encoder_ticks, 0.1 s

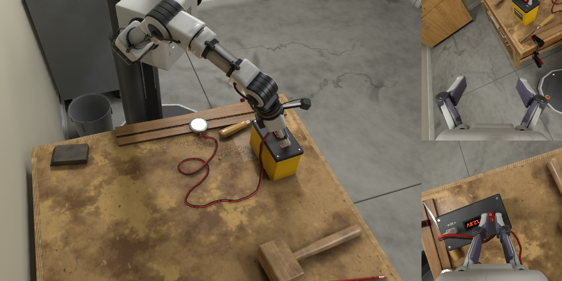R joints 141 20 70 3 -51 -47, 699 -378 1034, 37 22 -91, 50 -86 0, 14. L joints 170 12 89 30 -54 86, 590 219 1240, 48 -54 -69, -88 -34 -34, 96. Torso joints 547. Camera 840 -1163 1924, -28 58 -76, 89 46 2
3655,2277,2848,2080,1468,1511,14,3977,2189,3058,2384,1432,3026,96,547

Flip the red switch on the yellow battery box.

3725,2275,2869,2049,1423,1544,53,3980,2189,3060,2384,1432,3026,96,547
